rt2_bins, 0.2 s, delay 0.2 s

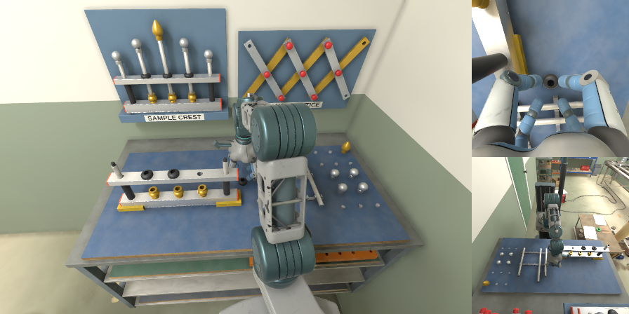R 582 94 81, 0 0 -100, 63 -78 0, 47, tips 0 -33 157, 33 0 157, 0 33 157, -33 0 157. Base. Head -4 43. Camera 23 158 683, 73 -5 -68, -6 -100 0

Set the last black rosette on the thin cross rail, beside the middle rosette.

0 128 128 115 128 128 128 179 128 128 128 128 128 128 128 128 128 128 128 128 128 128 128 128 128
